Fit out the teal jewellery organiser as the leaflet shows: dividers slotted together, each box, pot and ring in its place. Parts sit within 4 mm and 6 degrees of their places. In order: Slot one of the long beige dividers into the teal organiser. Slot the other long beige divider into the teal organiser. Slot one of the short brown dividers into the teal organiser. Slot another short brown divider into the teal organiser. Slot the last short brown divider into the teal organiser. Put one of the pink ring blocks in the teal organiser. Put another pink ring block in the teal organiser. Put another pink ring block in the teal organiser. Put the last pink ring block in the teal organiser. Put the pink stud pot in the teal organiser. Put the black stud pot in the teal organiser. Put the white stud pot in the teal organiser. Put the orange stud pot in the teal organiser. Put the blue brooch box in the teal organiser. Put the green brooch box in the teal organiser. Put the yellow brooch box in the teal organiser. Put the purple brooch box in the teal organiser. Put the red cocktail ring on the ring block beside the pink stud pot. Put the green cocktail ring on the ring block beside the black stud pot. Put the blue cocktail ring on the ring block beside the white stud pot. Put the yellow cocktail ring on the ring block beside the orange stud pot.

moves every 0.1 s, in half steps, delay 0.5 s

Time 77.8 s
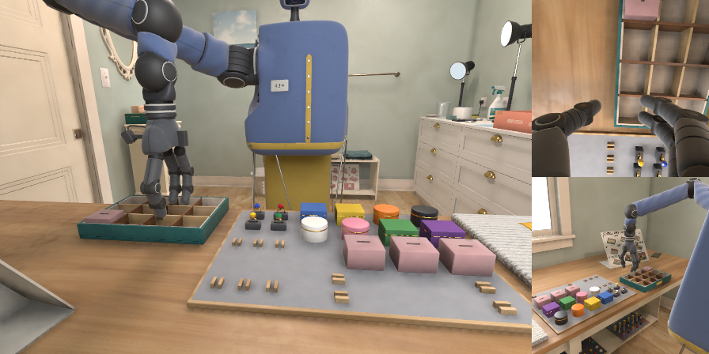C515 R451552397499600501515500599062t500457676i515542678m485542678e375425460

R607500472e581508447
R607498472e583510451
R607496472e583510455
R605498472e584510459
R607498472e588512461
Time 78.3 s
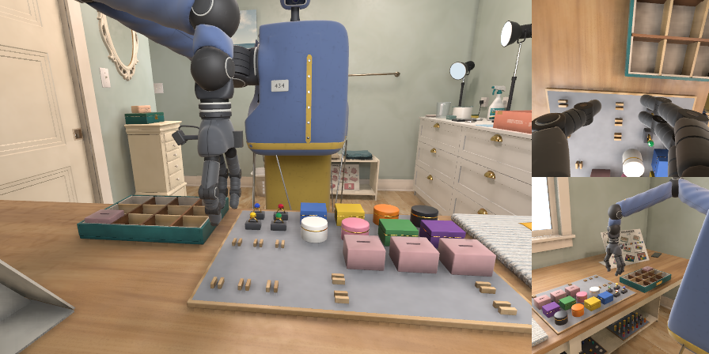C515 R480552388499600501514499599062t500457676i515542678m485542678e397424442

R607498472e590514465
R605498472e590514469
R599498476498498498500e583512475
R587496479
R567496484
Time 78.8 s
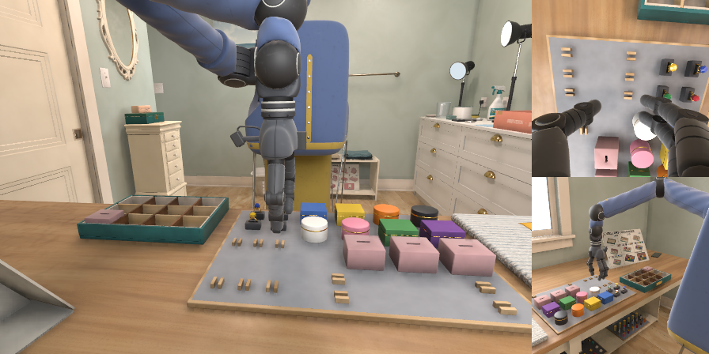C515 R512553378499600501514499599062t500457676i515542678m485542678e427426426

R547498487
R528498492
R516498497
R510498499
R508498502
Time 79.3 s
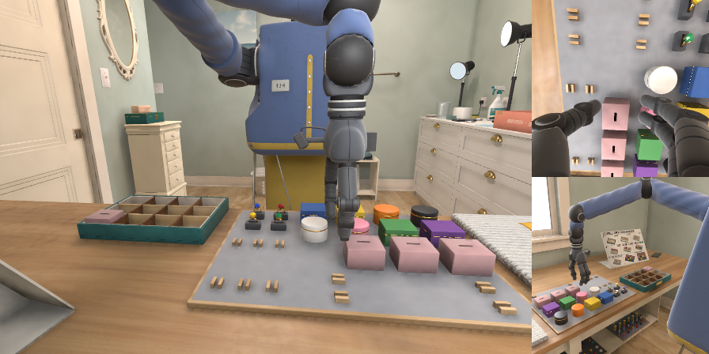C515 R538552371500600501513499599062t500457676i515542678m485542678e449428419

hold
hold
hold
hold
hold
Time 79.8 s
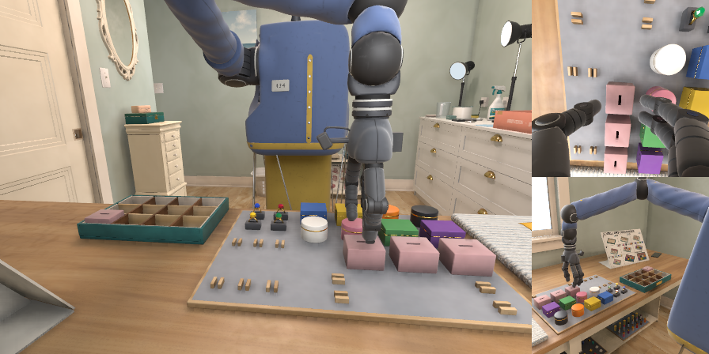C515 R544553369500600500513500599062t500457676i515542678m485542678e454429418

R502508500
R500520500
R500530500
R500532500500502502500
R500528502
R502520502t500504500i500496500m500496500
R500510502t500505500m500495500
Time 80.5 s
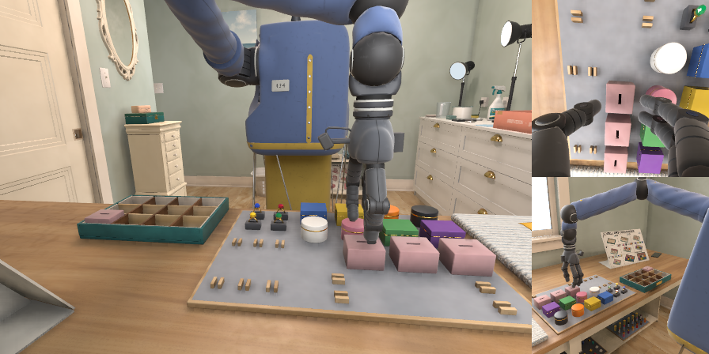C515 R544554369500600500513500599062t500457676i515542678m485542678e454431418

R500504502t500505500i500495500
Rt500505500i500495500m500495500
Rt500501500i500500501m500500501
Rt500508498i500495499m500494499
R502496502t500516496i500488497m500488497
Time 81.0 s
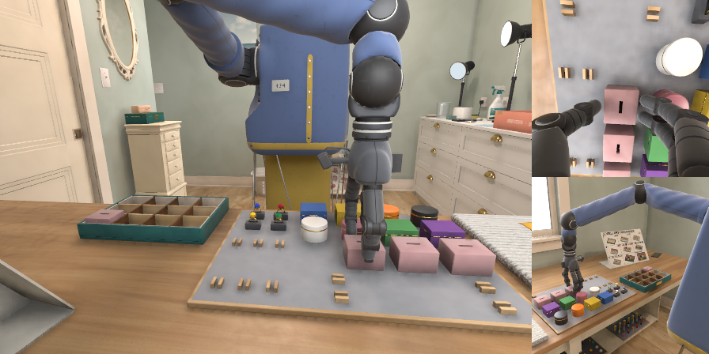C515 R544562368500600500514500599059t500459676i515540678m485540678e455435417

R502480502t500522494i500483496m500483496
R502460502e500474506
R500436502t500522494i500483496m500482496
R492422506
R461436516498500502500
R427462526498500504500
